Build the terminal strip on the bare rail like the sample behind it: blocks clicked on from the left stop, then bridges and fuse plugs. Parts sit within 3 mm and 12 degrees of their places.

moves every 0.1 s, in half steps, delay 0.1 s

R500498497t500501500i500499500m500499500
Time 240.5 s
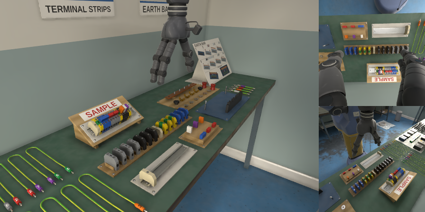C524 R514549432500600500434500425152t500408677i515590678m485590678e621441443

R501498498500490500500t500509500i500491500m500491500
R500502503500474500500t500512500i500488500m500488500
R501504508500466500500t500511499i500489499m500489499
R502508514500464500500t500508499i500490499m500490499
R501510518500462500500t500506500i500489500m500489500e500504503
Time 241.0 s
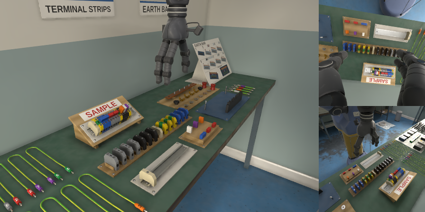C524 R514550434500600500450499414133t500421677i515577678m485577678e621442444

R500512523500462500500t500506500i500488500m500488500e500502503
R499516527502464501500t500506500i500488500m500488500e501508506
R501520531502464501500t500507500i500488500m500488500
R503524532500462500500t500508500i500488500m500488500
R501524531500462500500t500509500i500495500m500495500
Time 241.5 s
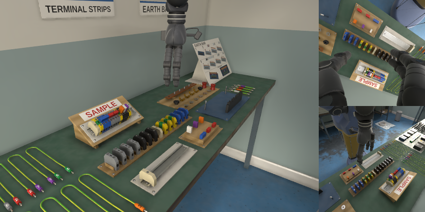C524 R514556442500600499484499401105t500431677i515559678m485559678e621443445

R500526530502464501500t500509500i500495500m500495500
R501526528502464501500t500509500i500496500m500496500
R502528527503464500500t500509500e499536524
R500530526503464500500t500503500i500495500m500495500e498542526
R500534523502462501500t500518498i500483498m500483498e497530518
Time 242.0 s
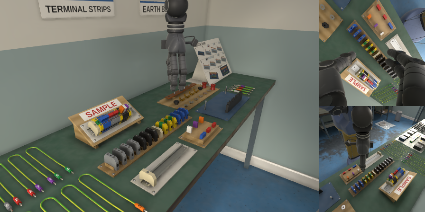C524 R515564451500600500520500402084t500445677i515551678m485551678e621449449

R503534520500464500500t500504500i500497500m500497500e496518512
R502534517500464500500t500499500i500505500m500505500e498532519
R501536516502464501500i500509501m500509501e501550528
R499540514502462501500t500497500
R500540513500462500500
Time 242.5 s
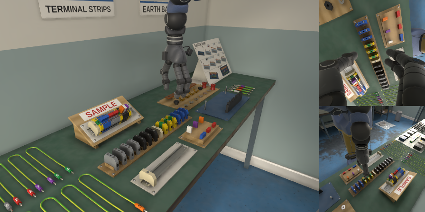C524 R515575457500600500553500415079t500448677i515549678m485549678e620457454

R501540506500464500500
R499538504502464501500e500542520
R502536504502464501500e503548522
R503536502500464500500
R498530499500464500500
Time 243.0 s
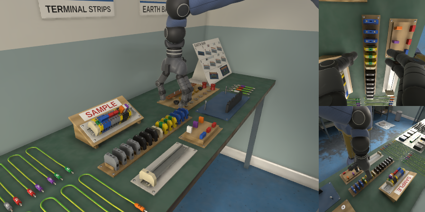C524 R515587460500600500580500440079t500448677i515550678m485550678e619466458

R498524496502466501500e497522510
R500518497502476501500e505532514
R501512498e505534514
R501508498e504526511
R500504497
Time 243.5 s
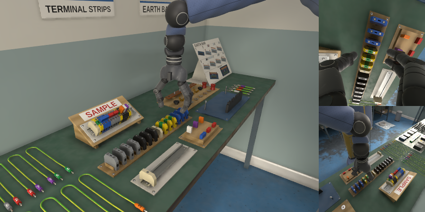C524 R515593460500600500591500458079t500448677i515550678m485550678e618472460

R501502496500500500500
hold
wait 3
R500496497
R501494496
R501494496
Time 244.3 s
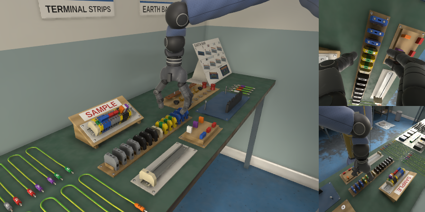C524 R515594460500600500591500458079t500448677i515550678m485550678e618473461

hold
R500496497
hold
R498504499
R498534503
R497560508
R496564505
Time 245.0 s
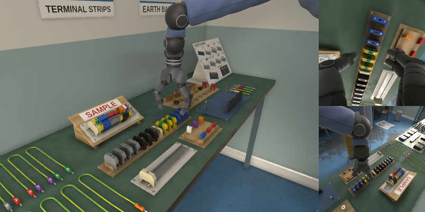C524 R515597460500600500591500458079t500448677i515550678m485550678e617475462

R500550500
R501524496e503530510
Re504518505
hold
R500496497
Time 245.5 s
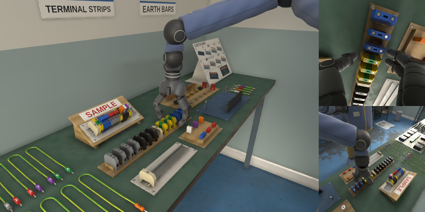C524 R514608461500600500591500458079t500448677i515550678m485550678e615482464

Rt500514500m500486500
Rt500516500m500480500
Rm500483500
hold
Rt500504500m500492499
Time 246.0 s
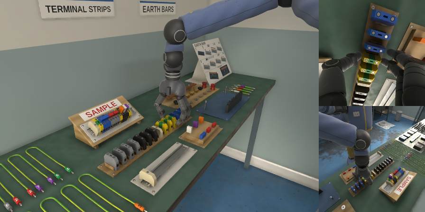C524 R514608461500600500591500458059t500461677i515550678m485535679e615482464

Rt500507499m500488498
Rt500509499m500485497
Rt500511498m500482496
Rt500513498m500480495
Rt500515497m500478494
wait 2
R500478497
R498456496
R498440486
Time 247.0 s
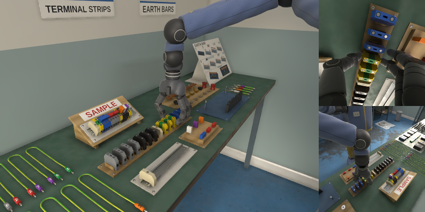C524 R514607461500600500591500458057t500462677i515550678m485533679e616482464

R496436472
R489450446e492474491
R483472421e476478492
R481488404e464488495
R481496397e460492497
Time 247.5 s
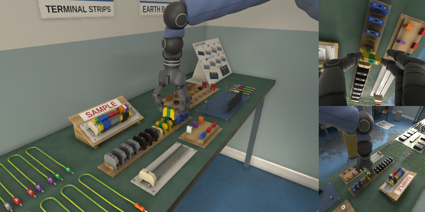C524 R512594450499600500591501458057t500462677i515550678m485533679e614474461

R481498394e454492495
R482498393e449494494
R480496391e446494491
R477498392e440492489
R477498392e434494487
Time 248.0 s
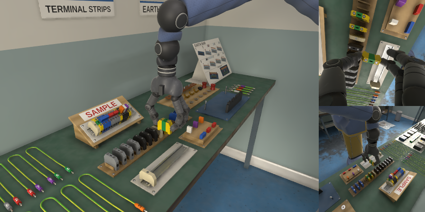C524 R506594421500600501591500458057t500462677i515550678m485533679e600470459

R479496393e434492484
R479498396e431494482
R481502400e430494479
R485518418
R488532440
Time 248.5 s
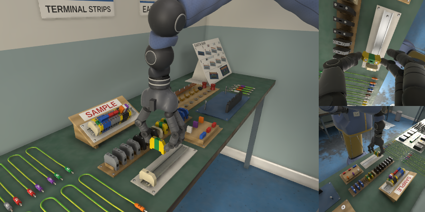C524 R500594392500600501591500458057t500462677i515550678m485533679e578466453

R493542467
R498542486
R502528494
R500510497
R500500497
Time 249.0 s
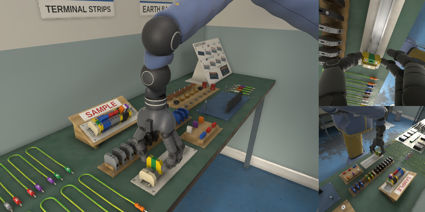C524 R498604384500600500591500458057t500462677i515550678m485533679e568473452

hold
hold
hold
R494500485500498500500
R486504472500496500500
R487504475e476502492
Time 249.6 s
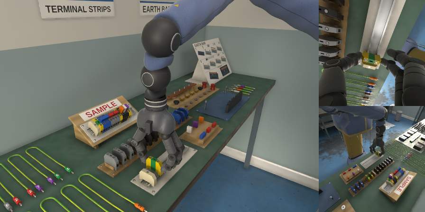C524 R498605383500600500591500459057t500462677i515550678m485533679e567474452

R492504484e488502496
R497506490e494506501
R498508493
R496506495
R499506494
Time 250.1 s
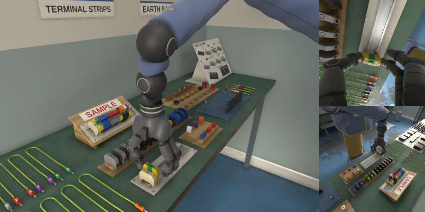C524 R495607379500600500592500460057t500462677i515550678m485533679e561474450

hold
R500498497
hold
hold
Rt500483500i500496500m500518500
Rt500472498m500523499
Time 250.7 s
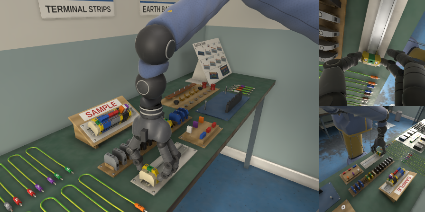C524 R495608379500600500592500460057t500462677i515550678m485533679e561475450

Rt500466496i500497500m500525499
Rt500490499m500510499
Rt500509501m500496500
Rt500516502m500491500
Rt500511501
